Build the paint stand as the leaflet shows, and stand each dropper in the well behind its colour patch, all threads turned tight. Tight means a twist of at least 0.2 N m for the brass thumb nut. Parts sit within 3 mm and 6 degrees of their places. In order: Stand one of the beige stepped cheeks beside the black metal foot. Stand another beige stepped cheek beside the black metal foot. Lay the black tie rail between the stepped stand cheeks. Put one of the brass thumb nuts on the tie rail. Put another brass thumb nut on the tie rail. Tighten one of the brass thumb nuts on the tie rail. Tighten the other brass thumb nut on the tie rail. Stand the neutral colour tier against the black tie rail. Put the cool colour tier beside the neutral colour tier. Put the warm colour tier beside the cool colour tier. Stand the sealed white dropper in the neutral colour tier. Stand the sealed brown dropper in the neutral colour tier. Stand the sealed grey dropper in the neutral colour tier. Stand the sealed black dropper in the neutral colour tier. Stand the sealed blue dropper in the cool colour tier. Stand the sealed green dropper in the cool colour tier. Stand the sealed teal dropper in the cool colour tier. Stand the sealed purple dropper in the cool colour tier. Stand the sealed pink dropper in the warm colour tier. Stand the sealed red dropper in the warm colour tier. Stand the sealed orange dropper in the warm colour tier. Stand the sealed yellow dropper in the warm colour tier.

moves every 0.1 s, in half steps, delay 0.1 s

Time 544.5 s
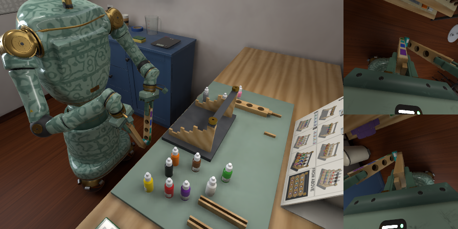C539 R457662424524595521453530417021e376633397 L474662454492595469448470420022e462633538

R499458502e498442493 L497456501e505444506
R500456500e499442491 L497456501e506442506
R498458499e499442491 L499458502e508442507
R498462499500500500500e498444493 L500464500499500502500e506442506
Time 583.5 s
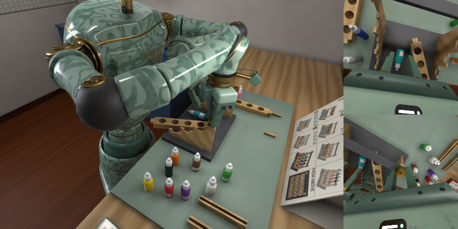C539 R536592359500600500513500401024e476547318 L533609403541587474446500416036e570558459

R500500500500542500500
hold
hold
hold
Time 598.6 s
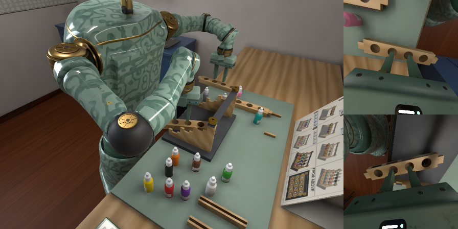C539 R515614389500600500599500487036e483571324 L565619470499600500418499558036e550568541

R500526500
R500530500
R498526499
R500516500
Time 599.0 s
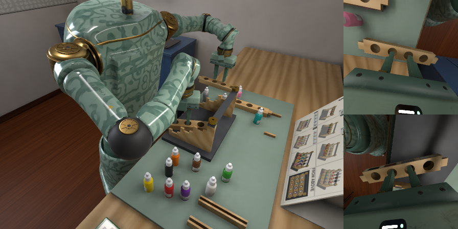C539 R515619388500600500599500488036e483575324 L565619470499600500418499558036e550568541

R500506500
R500502500
hold
hold
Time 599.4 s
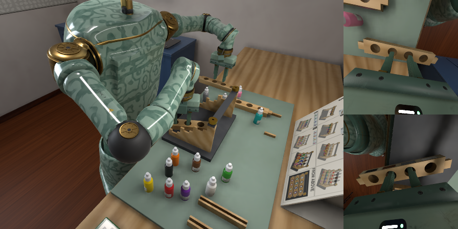C539 R515622388500600500599500488036e482577324 L565619470499600500418499558036e550568541

R497498501500500500464
hold
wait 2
R500496500
R500478500
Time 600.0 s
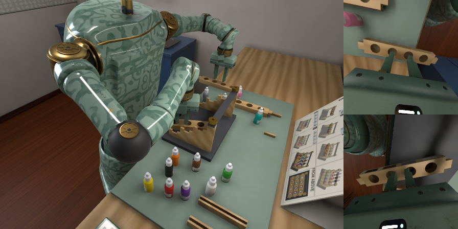C539 R515622388500600500599500488020e482577324 L565619470499600500418499558036e550568541

R500456500
R502426501500498500500e511440497
R502404501500494500500e511422499
R504388499500492500500e510406503 Le498506499
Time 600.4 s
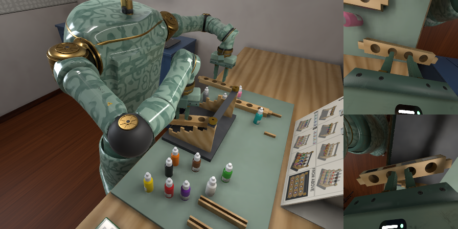C539 R515613388500600501599500488020e484569324 L565619470499600500418499558036e550568541

R509386499498488499500e506406506
R525408499498470499500e512440514
R542438498500446500500
R555466498499432502500
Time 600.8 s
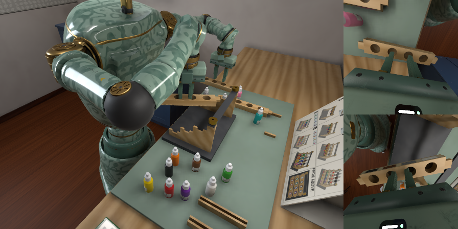C539 R518591388501600500600499500020e486552325 L565619470499600500418499558036e550568541

R559482498500426500500e524502524
R559488499501426498500e522496524
R559492498499426497500e520494523
R558500497499428497500e521504525
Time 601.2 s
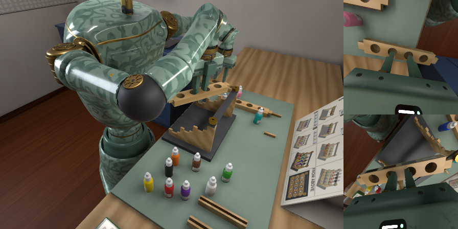C539 R528586388499600501590500544020e491552330 L565619470499600500418499558036e550569541

R553514498501434498500e520520523
R536540499501454498500
R517562499499476497500
R504554499
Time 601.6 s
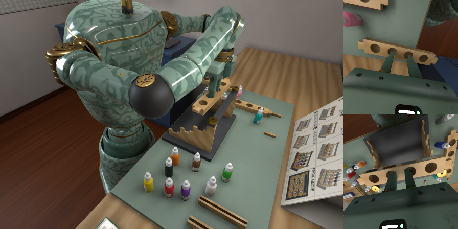C539 R540589387499600501556500583020e495556335 L565619470499600500418499558036e550569541

R500534500500498500500
hold
R500504500
hold
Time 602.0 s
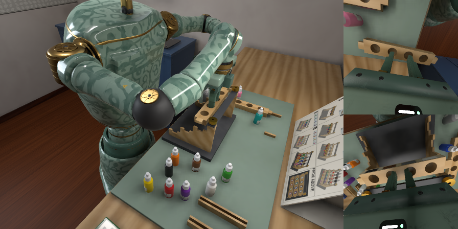C539 R541597387499600500553500585020e495563335 L565619470499600500418499558036e550569541

hold
R503506499 L500508500
R508512496499498497500 L500518500497500501500
R506514495 L500528500
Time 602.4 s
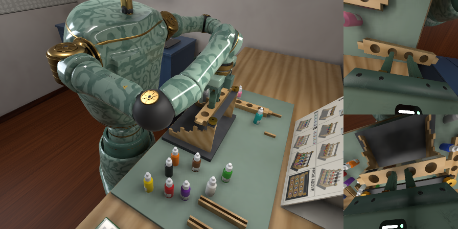C539 R542599387500600500553500585020e495564335 L565620470499600500418499558036e550569541

R503512499 L499530502
R498514499 L498524499
R498516499 L500516500
R500516500 L500506500
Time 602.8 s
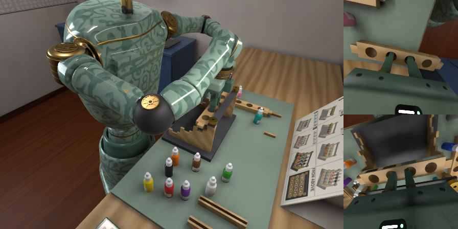C539 R542602387500600500552500585020e495567335 L565626470498600499418499558036e549570541

R499516502
R499516502
R498516499
R498510499
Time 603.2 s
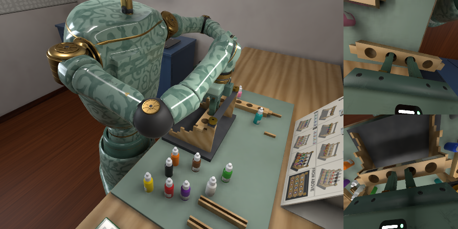C539 R542606387500600499553500585020e495569336 L565626470498600499418499558036e549570541

hold
hold
R500500500500500500516 L500500500500500500464
hold
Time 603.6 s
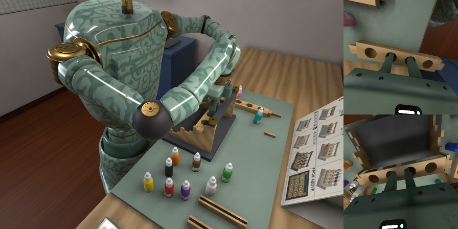C539 R542606387501600500553500585020e494571336 L565626470498600499418499558033e549570541

hold
hold
R498484499 L498490499
R498458499500502500500e504470499 L496470499
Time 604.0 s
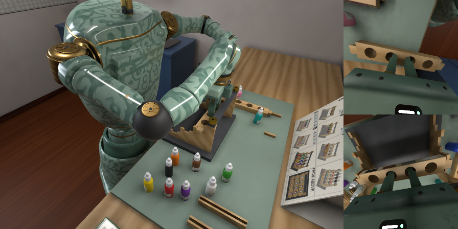C539 R542606387501600500553500585036e494571336 L565626470498600499418499558020e549570541

R497432489500510500500 L494446494501496498500
R495412475500520500500 L492422487501490498500
R491416455500538500500 L487408473500484500500
R489442434500556500500 L481404461499476502500
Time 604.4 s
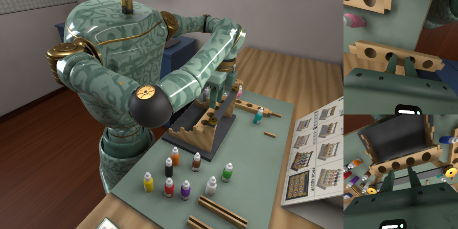C539 R542591383501600500561499579036e494560334 L564613468499600499416500554020e551569540

R488470419502568501500 L473420439501464503500
R487486414501570503500 L462450413502450501500
R487492414499570502500e452482460 L455474396500440500500
R487496414500572500500 L452484393498436499500
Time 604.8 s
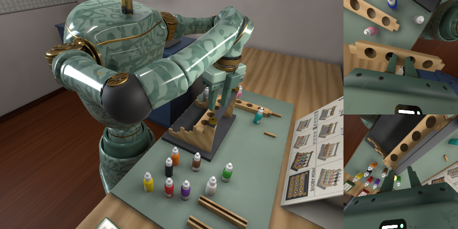C539 R540585366500600500591500542036e485549325 L558600454499600500404499527020e562567526

R484508416500570500500 L451486395497436501500
R486520418500570500500 L452486393497434501500
R487534421500568500500 L452486391497434501500e524464376
R487544421500566500500 L452486391497434501500e513464376
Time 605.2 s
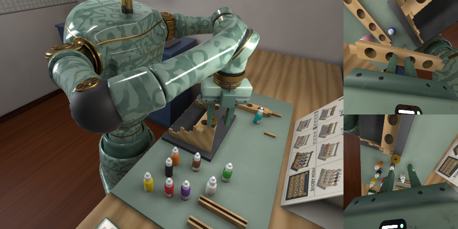C539 R537588349500600501600500491036e474548317 L548597432499600501402499480020e572560501

R486548422500564500500 L452488391497436501500e501460381
R488548423500564500500 L452490391497436501500e491462382
R488546429500560500500 L452496393498436499500e481468385
R490544438500552500500 L452504393498436499500
